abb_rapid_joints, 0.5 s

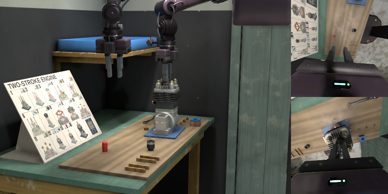R joints 80 51 -99 103 -75 -10 153, 443 -230 239, 0 0 -100, -21 -98 0, 15. L joints 102 28 -119 90 -60 13 -114, 521 118 293, 1 -11 -99, -100 -5 0, 26. Torso joints 919. Base. Camera -92 1473 475, 34 -92 -17, -94 -35 0
T_ROB_R: MoveAbsJ [80.2,51.0,-99.4,102.8,-74.8,-9.9,153.1], vmax, fine, tool0;
T_ROB_R: g_MoveTo 15.0;
T_ROB_L: MoveAbsJ [101.8,28.2,-119.3,90.1,-60.4,12.8,-114.4], vmax, fine, tool0;
T_ROB_L: g_MoveTo 26.2;
Set_torso [918.8];
Set_base [0.0,0.0,0.0];

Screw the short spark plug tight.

T_ROB_R: MoveAbsJ [80.1,51.0,-99.3,102.9,-74.9,-9.9,153.0], vmax, fine, tool0;
T_ROB_R: g_MoveTo 27.9;
T_ROB_L: MoveAbsJ [101.8,28.3,-119.3,90.2,-60.4,12.7,-114.3], vmax, fine, tool0;
Set_base [0.0,-0.2,0.0];
